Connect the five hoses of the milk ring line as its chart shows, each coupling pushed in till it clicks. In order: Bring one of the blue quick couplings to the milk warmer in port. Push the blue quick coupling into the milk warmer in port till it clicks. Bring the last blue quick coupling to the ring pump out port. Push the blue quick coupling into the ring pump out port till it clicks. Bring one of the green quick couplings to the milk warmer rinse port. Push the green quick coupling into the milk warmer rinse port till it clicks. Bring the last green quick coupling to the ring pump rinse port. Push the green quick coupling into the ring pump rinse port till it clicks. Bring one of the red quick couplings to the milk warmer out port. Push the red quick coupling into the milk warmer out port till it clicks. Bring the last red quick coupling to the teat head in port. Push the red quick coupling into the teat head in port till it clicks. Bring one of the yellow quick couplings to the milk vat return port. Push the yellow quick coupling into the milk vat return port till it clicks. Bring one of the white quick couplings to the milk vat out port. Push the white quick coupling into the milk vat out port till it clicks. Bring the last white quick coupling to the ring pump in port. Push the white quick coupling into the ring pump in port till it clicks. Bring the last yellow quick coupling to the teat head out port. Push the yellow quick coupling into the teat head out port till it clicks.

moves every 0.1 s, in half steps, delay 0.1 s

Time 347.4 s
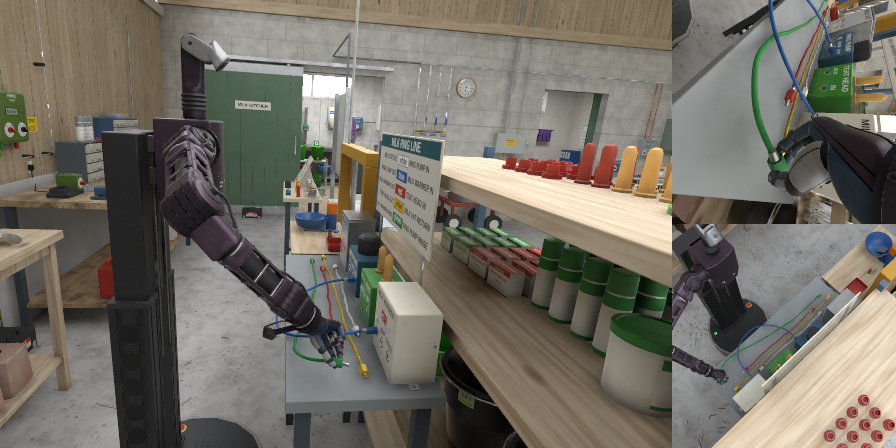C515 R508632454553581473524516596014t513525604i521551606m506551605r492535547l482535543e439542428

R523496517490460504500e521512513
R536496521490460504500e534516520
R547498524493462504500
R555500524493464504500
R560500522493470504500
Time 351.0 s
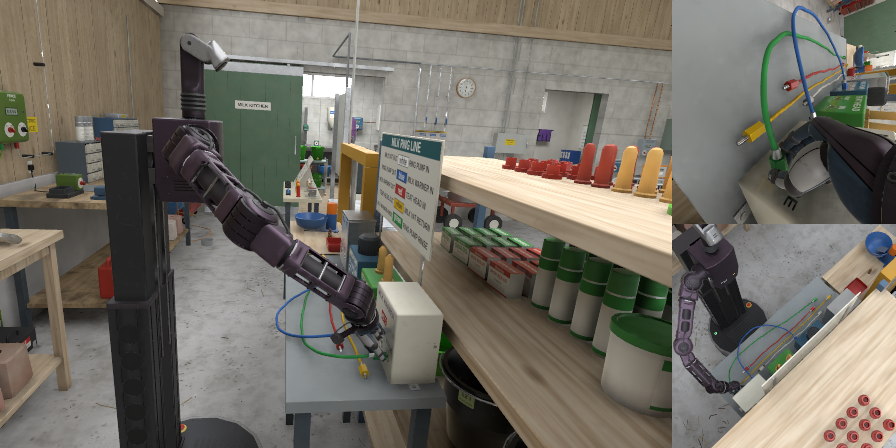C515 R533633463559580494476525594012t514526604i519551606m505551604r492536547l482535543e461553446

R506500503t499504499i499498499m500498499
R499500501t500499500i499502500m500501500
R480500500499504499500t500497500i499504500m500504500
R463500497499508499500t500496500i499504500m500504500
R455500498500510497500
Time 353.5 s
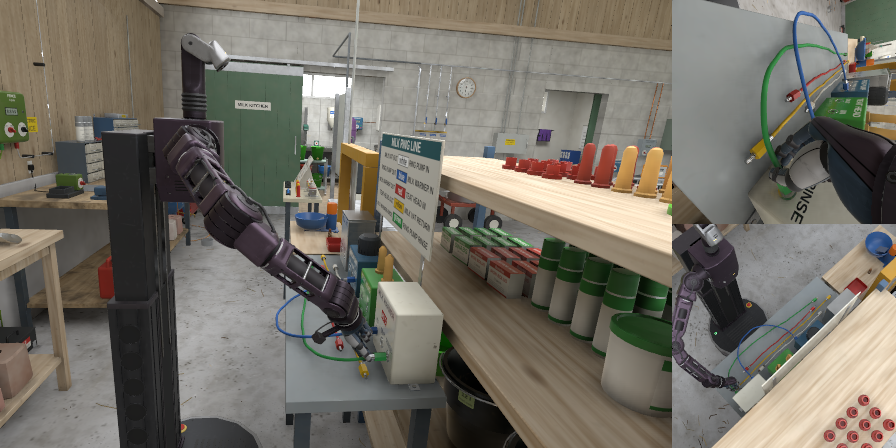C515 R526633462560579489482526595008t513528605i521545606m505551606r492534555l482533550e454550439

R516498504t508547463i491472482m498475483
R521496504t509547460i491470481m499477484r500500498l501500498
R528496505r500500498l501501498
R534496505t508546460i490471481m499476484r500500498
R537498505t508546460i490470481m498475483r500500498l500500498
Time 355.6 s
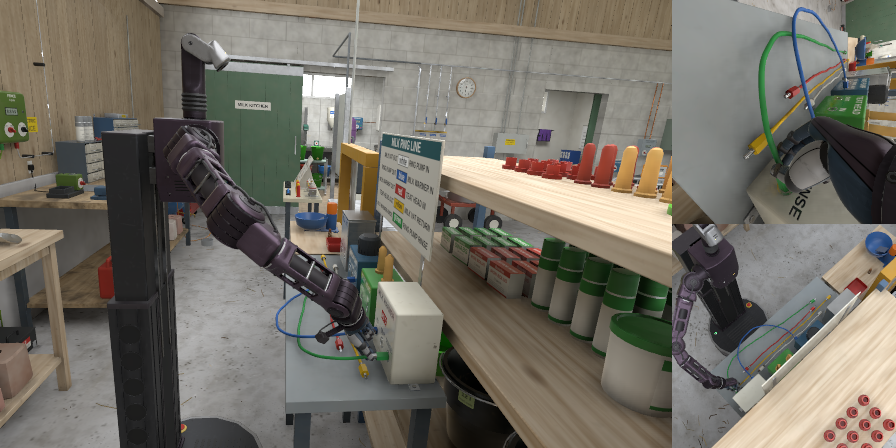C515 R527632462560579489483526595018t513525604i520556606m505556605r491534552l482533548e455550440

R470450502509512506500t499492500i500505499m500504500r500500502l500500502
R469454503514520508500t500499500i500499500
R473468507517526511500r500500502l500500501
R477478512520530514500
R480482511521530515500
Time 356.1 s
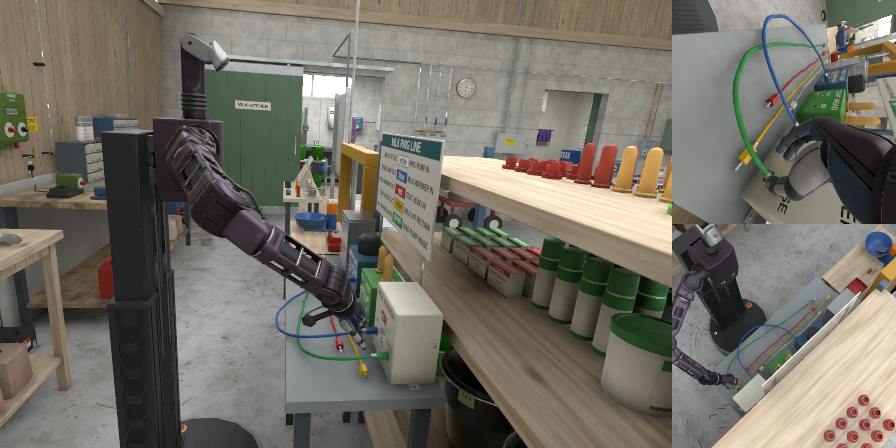C515 R521624462553584489496515599029t512519604i520560605m505560605r491534554l482533550e450543434

R479486513521530515500r500500501
R477488514521530513500
R479488516521532513500r500499501
R480490517523532514500
R482492519521532515500
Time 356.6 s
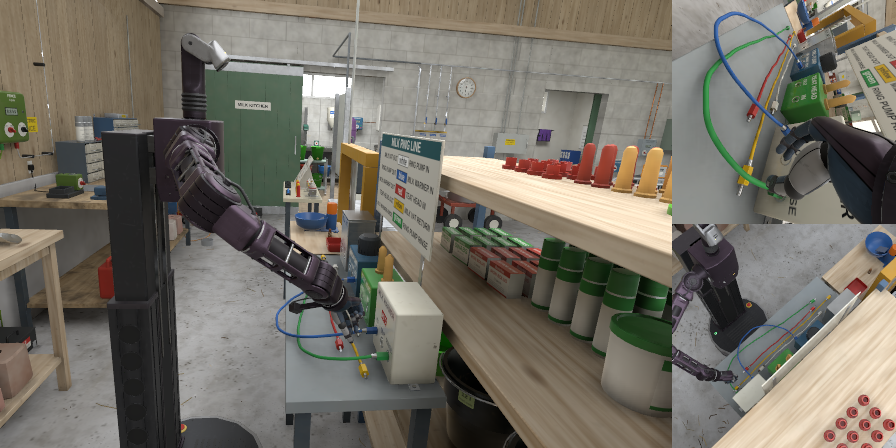C515 R516621466540591493522498598028t512519604i520559605m505560605r491534555l482533550e446540431

R480494520521532515500
R482494521521532513500
R482496524521532513500
R482498524521530515500
R482496524521530515500
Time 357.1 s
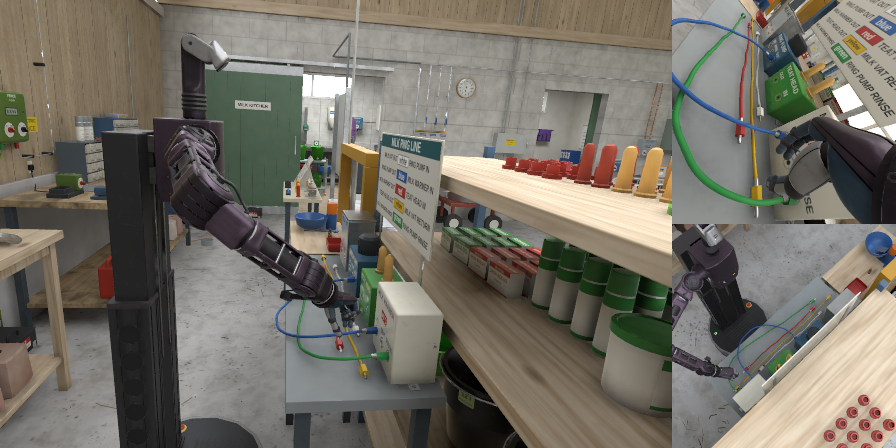C515 R511620471528596501549485586028t512519604i520559605m505560605r491534556l482533550e443539429

R482496524521532513500
R482498524521532513500
R482498524521532515500
R482498524521530515500
R482498524521530513500
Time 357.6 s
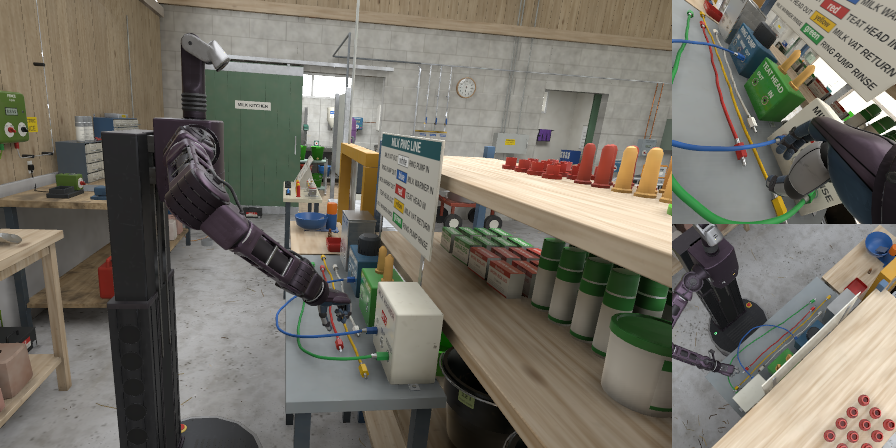C515 R506620476517598513572478566028t512519604i520559605m505560605r491534556l482533550e441538428

R482498524521532513500
R482498524521532515500
R480498526521532515500
R482498524521530513500
R482498524521532513500
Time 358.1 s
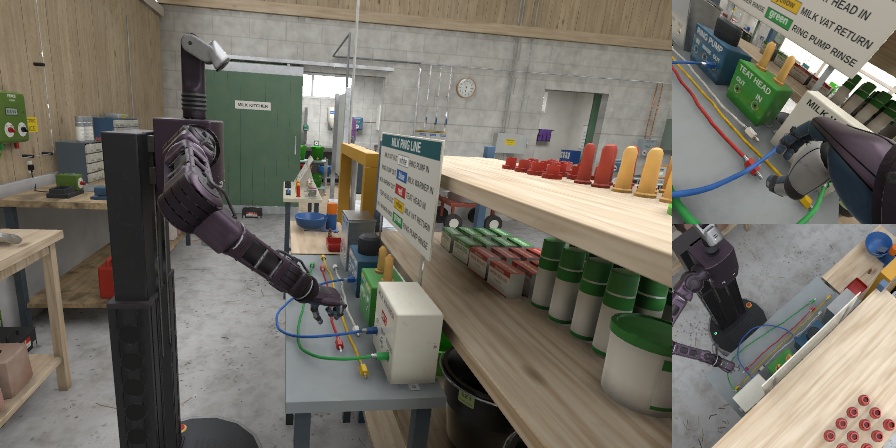C515 R501620482511596527589479539028t512519604i520559605m505560605r491534556l482533550e438540428

R480498523521532513500
R482500524521530515500
R482500524521530515500
R483500523520530514500
R483500520517526511500
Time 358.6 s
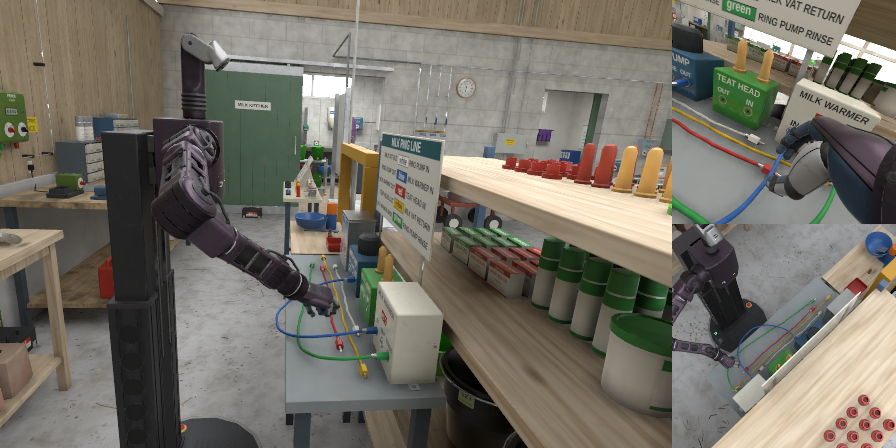C515 R497620488509590542598486510028t512519604i520559605m505560605r491534556l482533550e436543427

R487500516514520508500
R493498510
hold
hold
hold
B500503500
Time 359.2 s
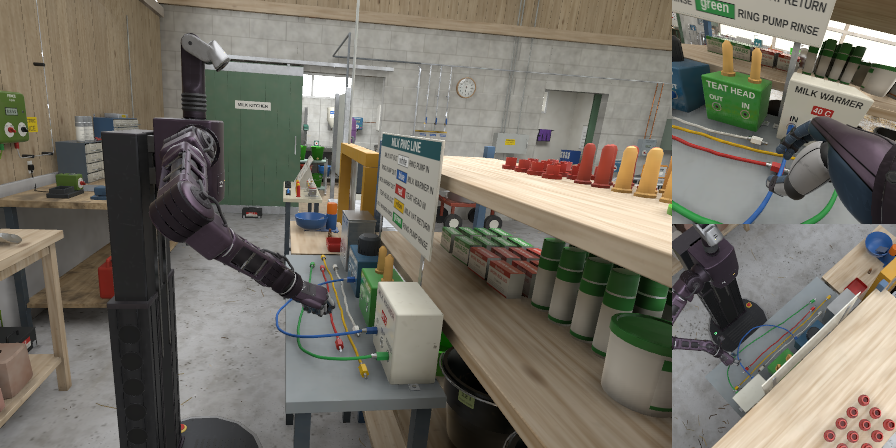C515 R495619490510587548599490498028t512519604i520559605m505560605r491534556l482533550e434544427

B500509500
B500516500
B500524500
B500532500
B500539500
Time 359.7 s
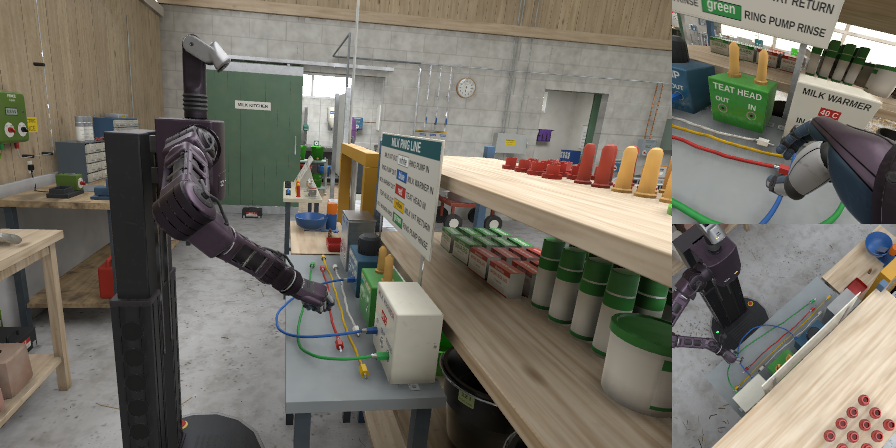C515 R494620496510587548599490498028t512519604i520559605m505560605r491534556l482533550e434544434

B500546500
R500500503 B500551500
B500555500
B500560500
B500564500
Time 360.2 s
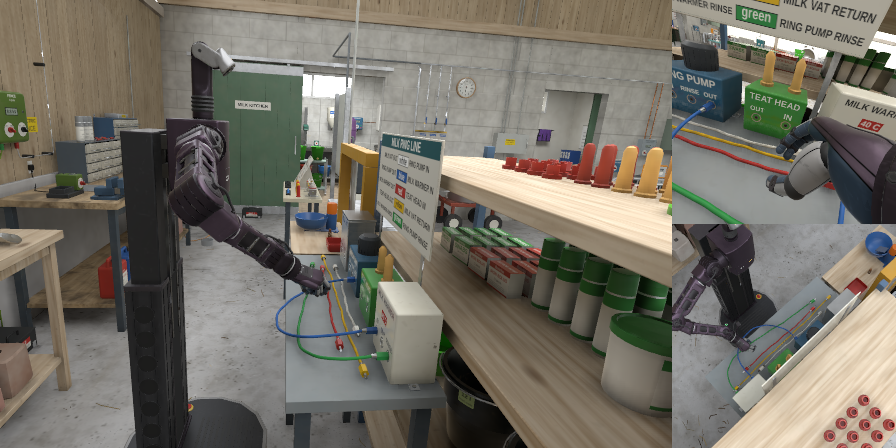C515 R491620522510587548599490498028t512519604i520559605m505560605r491534556l482533550e431544459

B500567501
B500570501
B500570500
B500571500
B500571500
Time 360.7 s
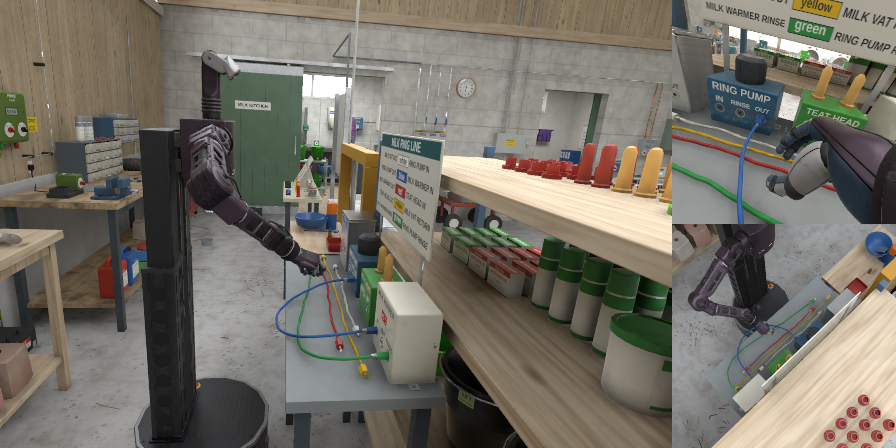C515 R486620559510587548599490498028t512519604i520559605m505560605r491534556l482533550e426544496

B500569500
B500566500
B500564500
B500559500
B500556500
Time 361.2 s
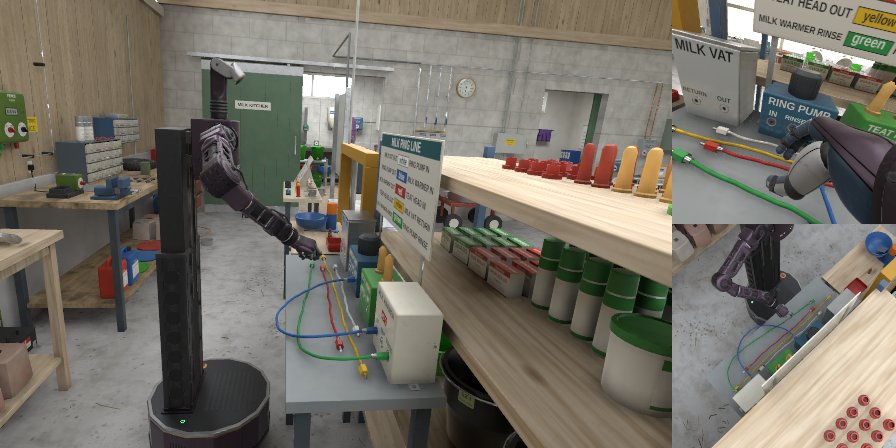C515 R481620599510587548599490498028t512519604i520559605m505560605r491534556l482533550e420544539

B500550500
B500544500
B500537500
B500530500
B500522500
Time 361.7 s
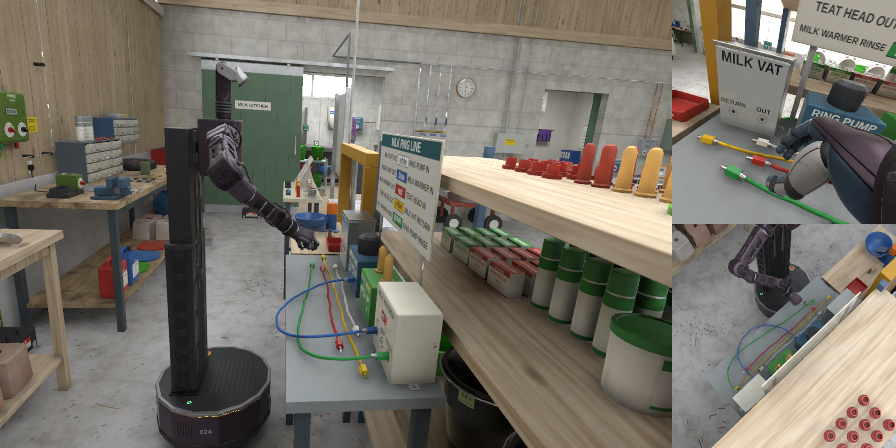C515 R478620622510587548599490498028t512519604i520559605m505560605r491534556l482533550e418544559

B500515500
hold
hold
hold
hold
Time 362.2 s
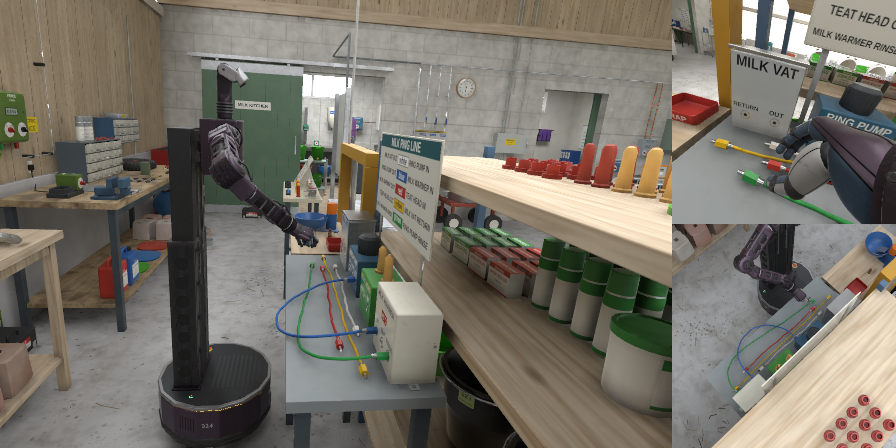C515 R477620629510587548599490498028t512519604i520559605m505560605r491534556l482533550e417544566

hold
hold
hold
hold
hold
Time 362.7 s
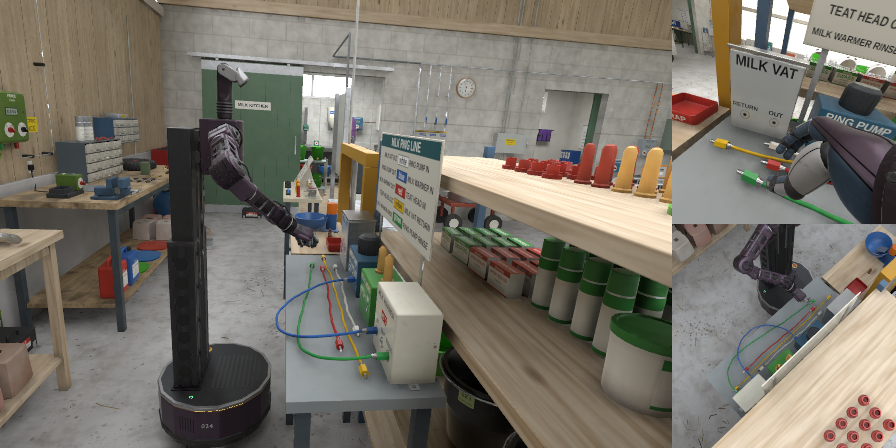C515 R477620629510587548599490498028t512519604i520559605m505560605r491534556l482533550e417544566

R507528513
R514558525501500501500
R520578534
R522578535
R516570532500500500500
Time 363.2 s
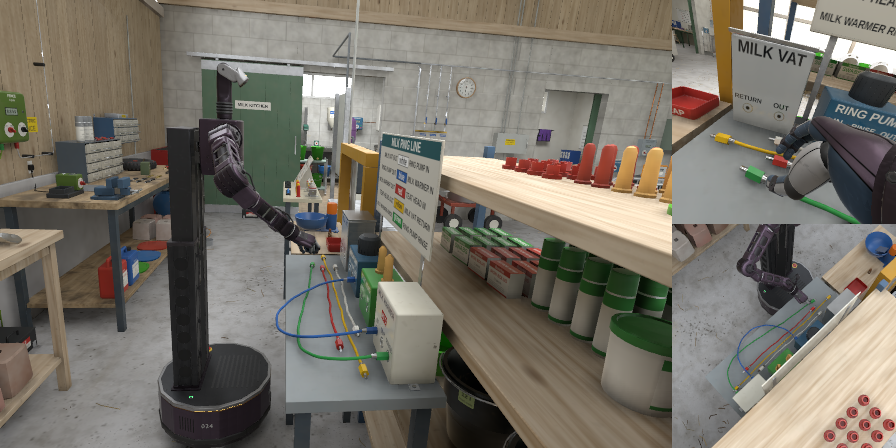C515 R480629632509587549600491499028t512519604i520559605m505560605r491534556l482533550e420553570

R509558531
R504546527
R503536523500500500500
R503522514
hold
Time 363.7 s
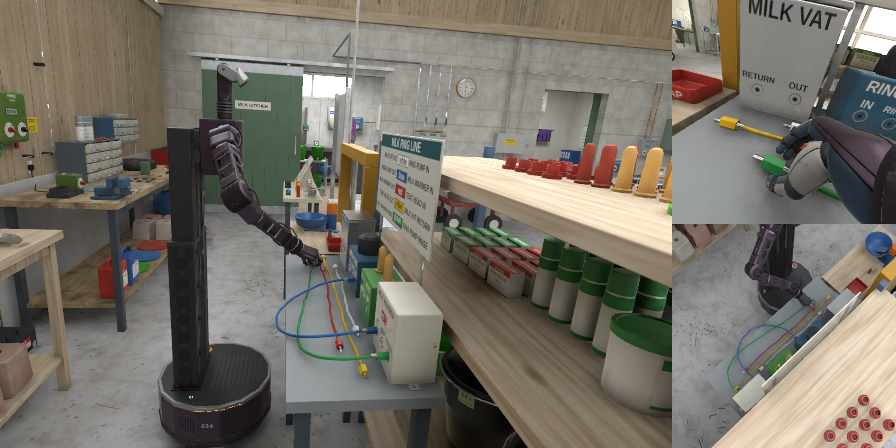C515 R482643639509587549600491499028t512519604i520559605m505560605r491534556l482533550e422566578

hold
Rt499502500i500499500
Rt500510498i500495499m500496499r500500498l501500499
Rt501519495i499491498m500491498l501500498
Rt501522493i499489497m499489497r500500497
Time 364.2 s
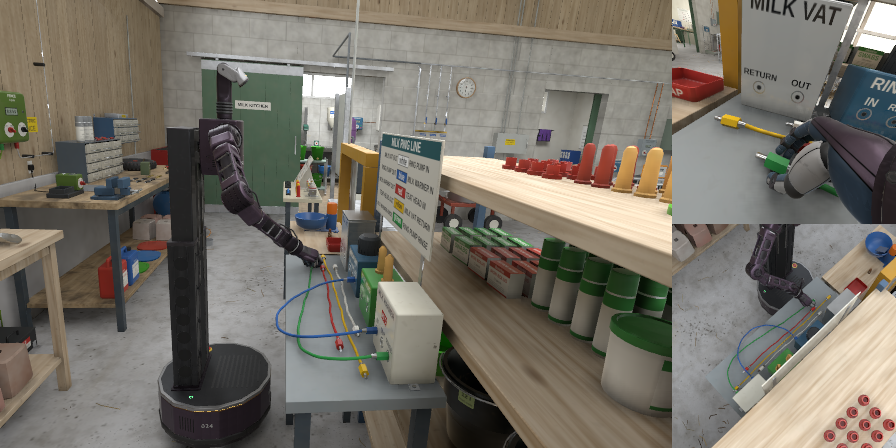C515 R483644640509587549600491499021t513524603i520557605m506559604r491534555l482533550e422567579

Ri499490497m499490497l501500498
Ri499489497m499490497r500500498l501500498
Rr500500498
R497502500500500500500t502516494i499489497m500489497r500500498l500500498
Rt502517494i499489497r500500498l500500498
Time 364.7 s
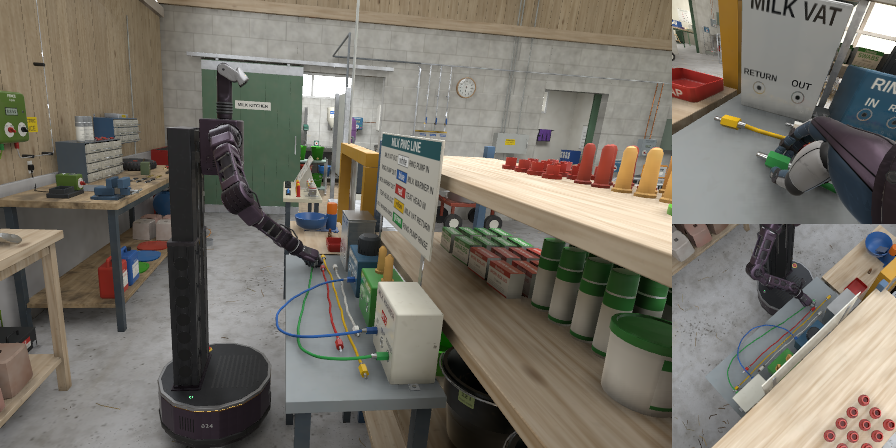C515 R483644640509587549600490499014t513529603i520555605m505556604r492533551l483533546e422567579

R497502503
R497498503i498489497r500500498l500500498
R497490503e508488494
R499468501501508501500
R501442501503518503500t501512496i499493498m499494498r500501499l500501499
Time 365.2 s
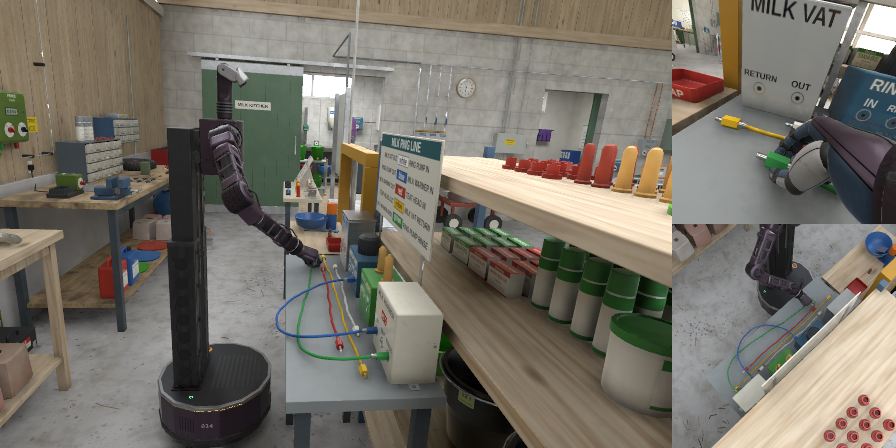C515 R482643640509587549600490498014t513528603i519554605m506555605r492533549l482533544e422566578

R500428497506528506500
R500428492507534507500t501513495m499493497r500501499
R504444482507538507500t501516494i499491497m500491496r500501499l500501499
R508462472507540507500t502518493i499490497m500490496
R512478462507540507500t502519493r500501499
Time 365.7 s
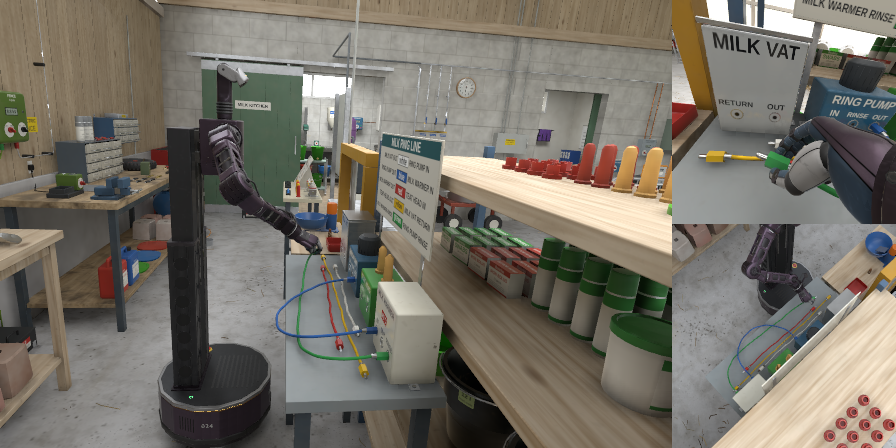C515 R483627637519585550596496471014t513528603i519554605m505555605r492535548l482534543e422558573

R514486457507538507500e497484492
R515490453507538507500i499490497r499501499e500484492
R515492453507540507500t501515494i499491497m500492496
R515494453507540507500t501512496i499493498m500493497
R517494452507540507500r500501500
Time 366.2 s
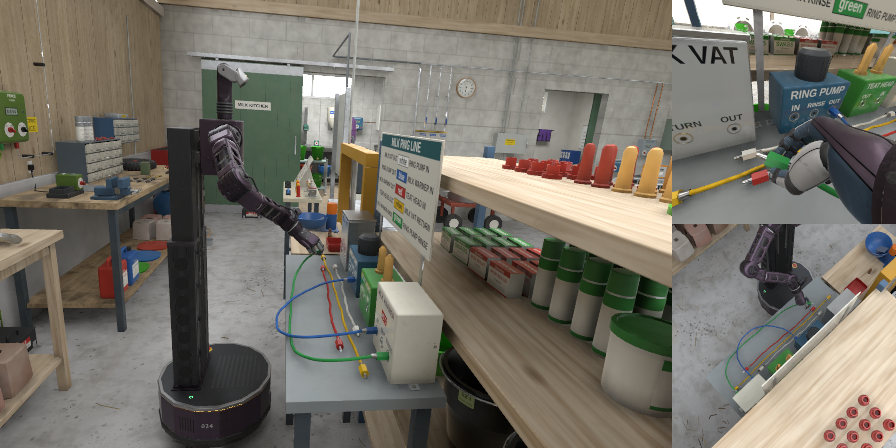C515 R487624626530583547581505441014t513528603i520554605m505555605r491536547l482535542e421555571

R517494452507540507500
R518496450507540507500
R518498450507538507500
R518498450507540507500
R519500452506540506500
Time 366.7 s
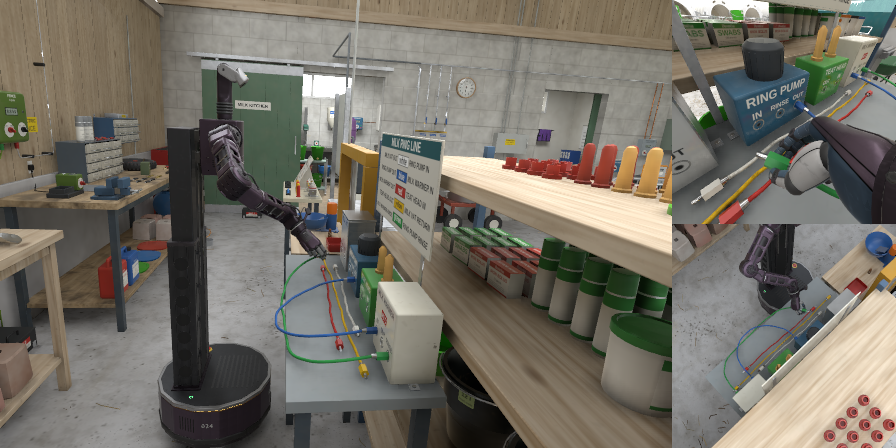C515 R492624612540582541556514418015t513527603i520554605m506555605r491536547l482535542e421554571

R519500452506538506500
R521502450507538507500
R522504449507540507500e514496506
R524506450507538507500
R526508453504536507500
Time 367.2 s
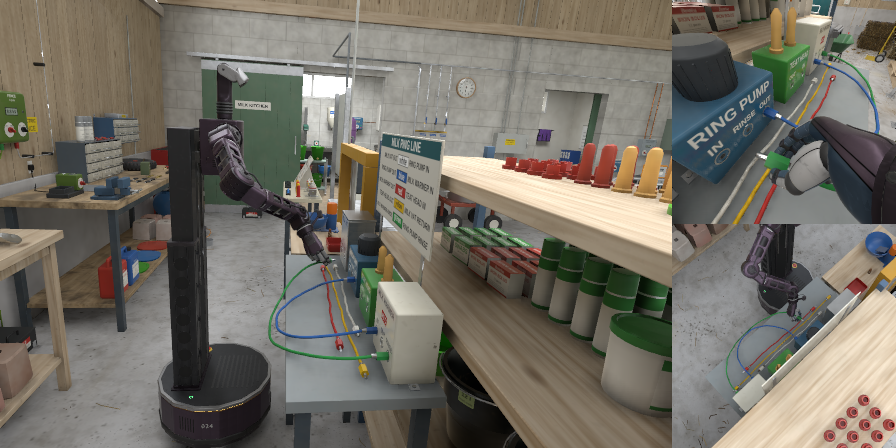C515 R498624599548582531524522405015t513527603i520554605m506555605r491536547l482535542e423554571

R534520466504528507500
R542530480504520504500
R544536495501510501500t502514496m499492497
R540532502t502516494i499492497m499491496
R523518505t502518493i499490497m499490496
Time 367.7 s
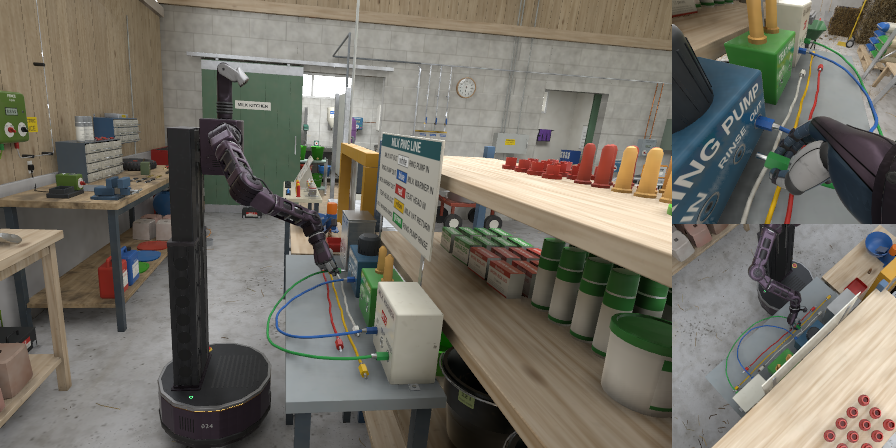C515 R508631593550583525506526404015t513527604i520554605m505555605r491536547l482535542e429559577

Rt502519493
Rt501512496i499493498m500493497
hold
hold
Rt502512496
hold
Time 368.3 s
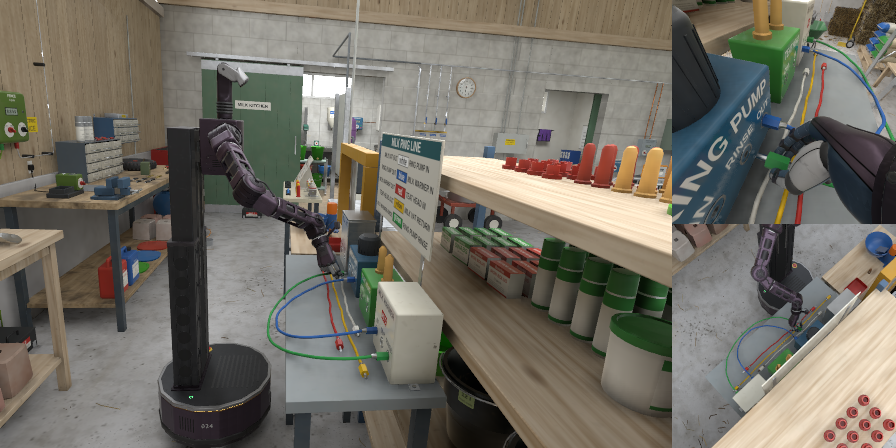C515 R509632593550583525506525403015t513528603i520554605m505555605r491536547l482535542e431561580

R499498499
hold
hold
hold
R506498506500502506500
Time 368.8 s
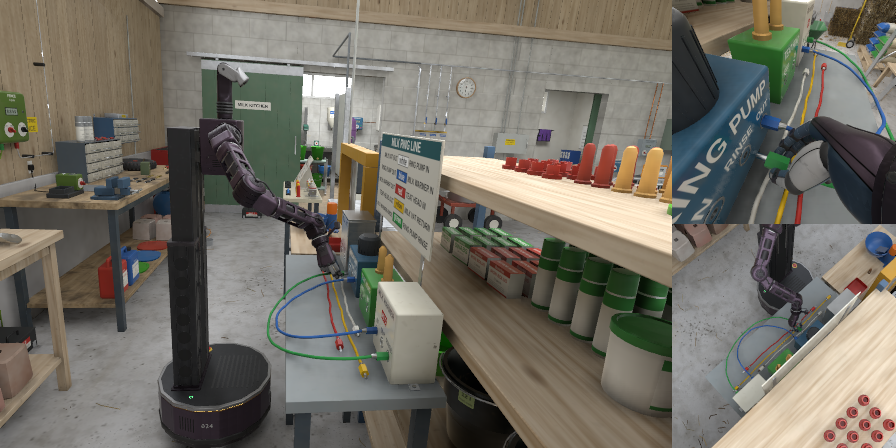C515 R509632593550583525506525403015t513528603i520554605m505555605r491536547l482535542e431561580

R513496510500500511500
R513496510
R510498507
R510498504
R516498504500502500500
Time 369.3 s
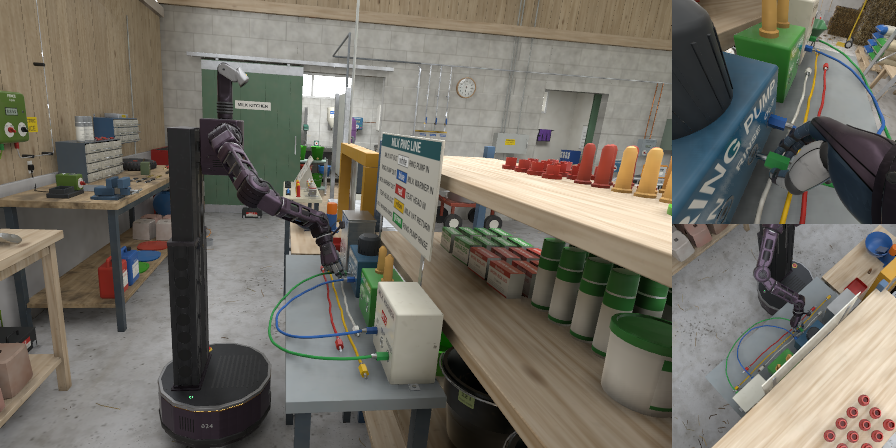C515 R512632594546585525505526404015t513528603i520554605m505555605r491536547l482535542e434561582

R516498504500506503500
R516498507500510503500
R517498506499510501500
R518498507499508501500t504514495i499492498m500491496
Rt505516494i499491497m500490496
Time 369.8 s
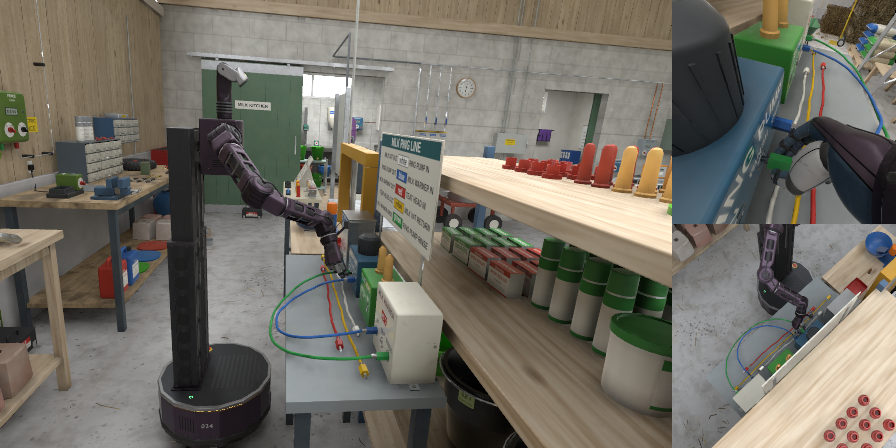C515 R515632594546586522498526403014t511528603i519554605m505555604r491536547l482535542e437563585

R511498506500502500500t506518493i499490497m500490496
hold
Rt507517493
Rt508517493
R506500506500500497500t509523489i498487495m499487494
R500500506501502493500t509524489i498486495m499486494
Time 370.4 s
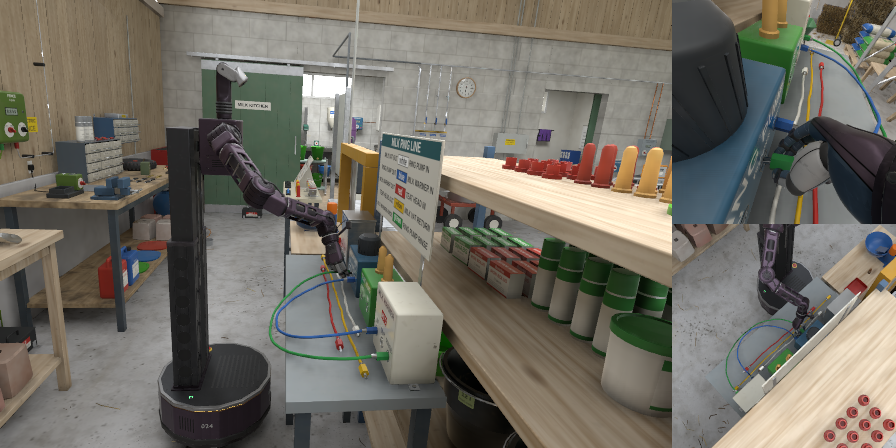C515 R516632594545587521497525403012t510529603i520553605m505554604r491536547l482535542e438563587

R500500506501504490500t509526488i498484494m499485493
R506500506501504490500
R511500506501504493500
R518498507
R520498508
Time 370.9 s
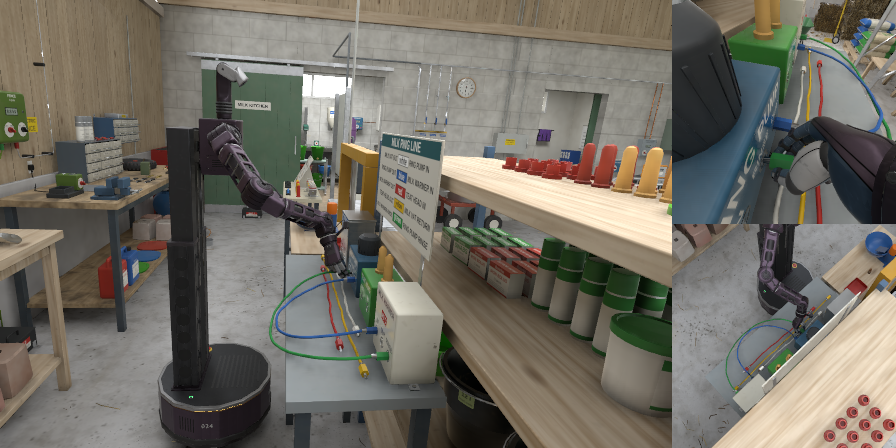C515 R516632594551584520495526404011t511530603i520553605m505553604r491536547l482535542e437564586

R518498507
hold
Rt506526488i497484495m500486494
hold
R513500507t508530483i497482493m499483492
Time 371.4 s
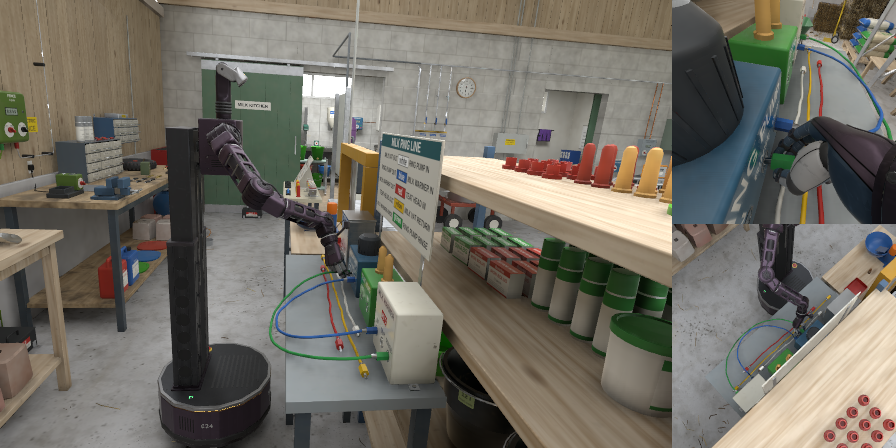C515 R516632594551584520495526404011t509530602i520553605m505554605r491536547l482535542e438564587

R503500506501500493500t509534480i497479491m499480490
R493502504501502487500t510534479i497478490m500479489e490498487
R496500504501504487500i495479491
R501500507501504490500t510534479i493479491
R509500506i500476490
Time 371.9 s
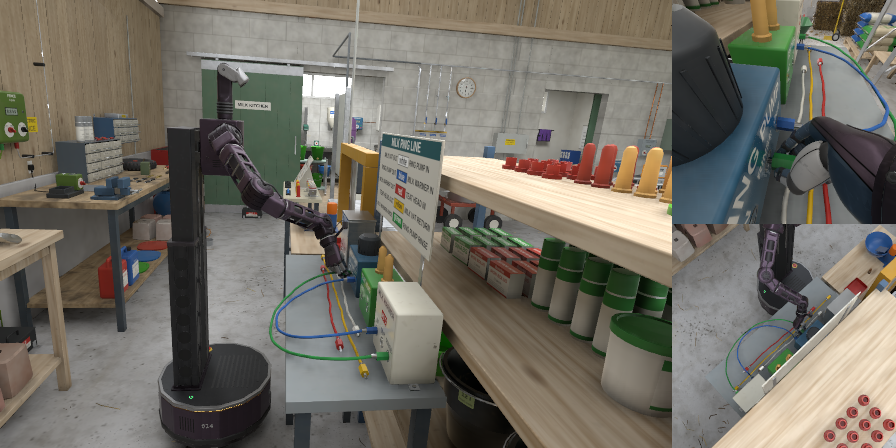C515 R517632595557580520495528404009t509531602i515555605m501552605r491536547l482535542e437564586

R514500506
hold
hold
R511498506
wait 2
R507500504t509531482i498478491m503482490r500499500l500500501
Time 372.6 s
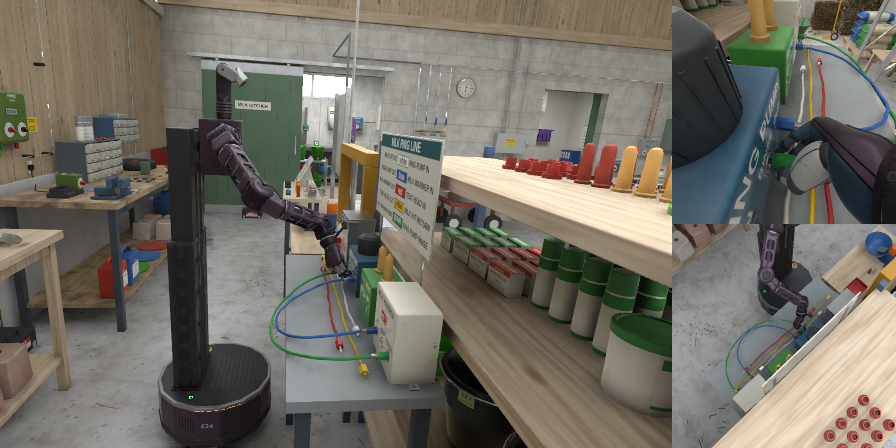C515 R517632595558579519494528404009t508532602i519554605m501552605r491537547l482535542e437565587

R504500504t507517494i499488496m503489495r500498502l501499503
Rt504497501i499499499m502500499r500498506l501498506
R504496504501498499500t503490502i498504500m500505500r500498507l500499504
R486496500499490504500t504489502i499504500m501505500r500499506
R465498493497482511500t504490501i499503500m501504500r500500504l500500502
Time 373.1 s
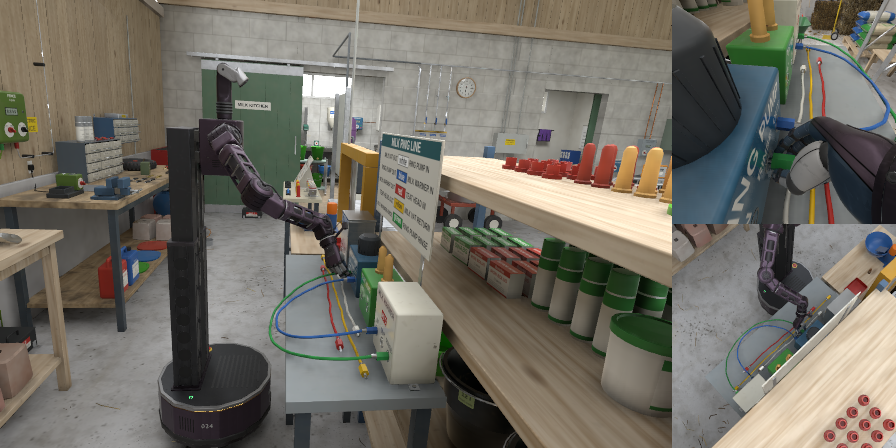C515 R517633595558579520494528404015t510528603i520555605m504555605r491534552l482533547e437565586

R455498489496478516500t501496501i499502500m501502500
R460498489496480513500t499500500i499500500m501500500
R476498493499486507500t499502500i500499500m500499500l501500501
R490500499
hold
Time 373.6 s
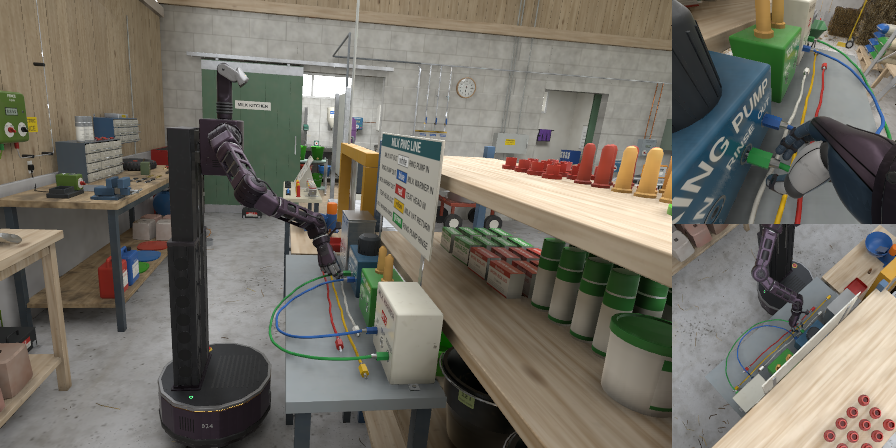C515 R509633593548584526506526404026t512520605i519558605m506559605r491534556l482533549e432561580

Rr500500499l500500501
hold
Rt500505500i500495500m500495500
R497498500
R496498499t500505500i500495500m500495500
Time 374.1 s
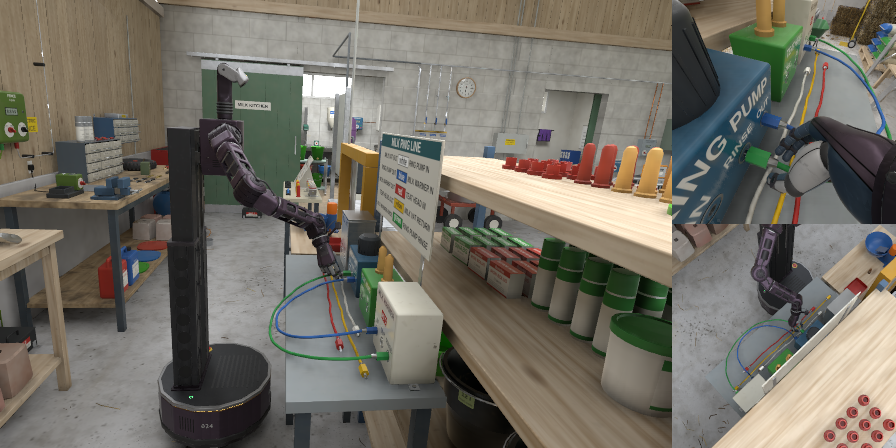C515 R509633593547584526507526404020t513523605i520555605m505556605r491534555l482533550e432561580

R497498500499500501500t500505500i500495500m500495500
Rt500504500i500495500m500495500
Rt500504500i500495500m500495500
Rt500505500i500495500m500494500
Rt500500499i500499500m500494500
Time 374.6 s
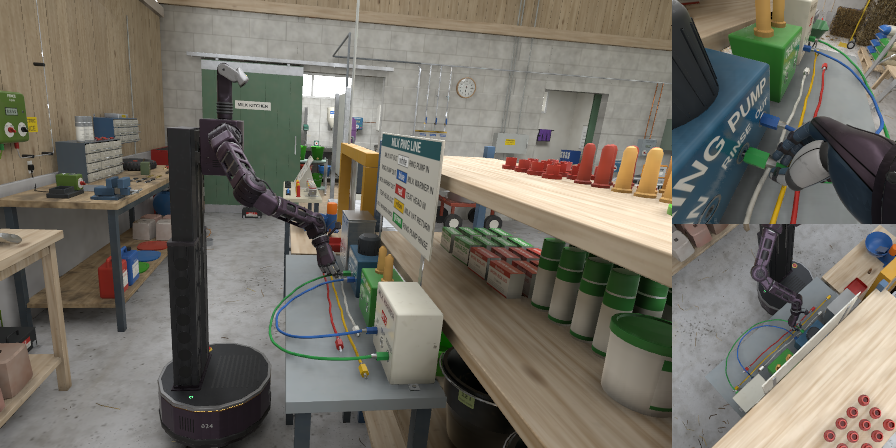C515 R509633592546585526507526404007t513529605i520549606m505549606r492534555l482533550e431560579

Rt500500499m500494499
Rm500493499
R501498504t500502500m500493499
R503496506t500502500m500493499
R507496507t502521493i498490496m498490494r500500499l500500499
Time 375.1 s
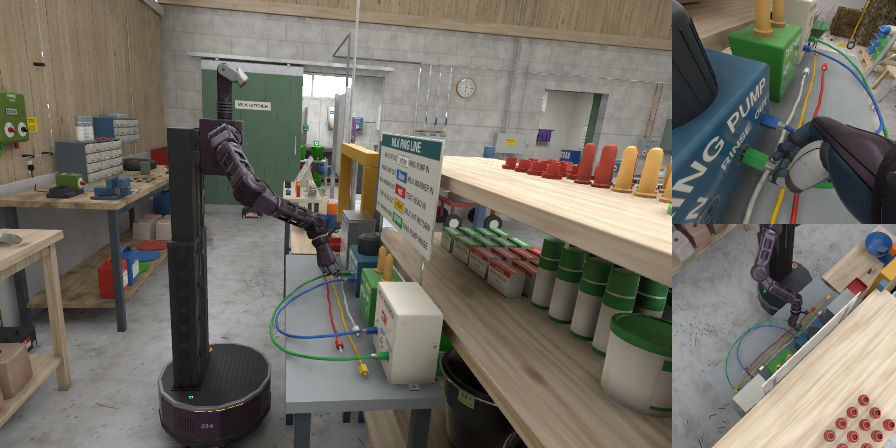C515 R509632592546585526507526404008t512525605i520548606m506543607r492534555l482533550e431560579

R513496507t506541477i496479490m497481486r500500497l500500498
R520498508t510552458i494472483m496473477l501500498
R524496510t510549462i495477485m499473479l501500498
R530496510t509546468i495479488m498475482r500500498l501501498
R537498511t507542473i496482490m497477485r500500498
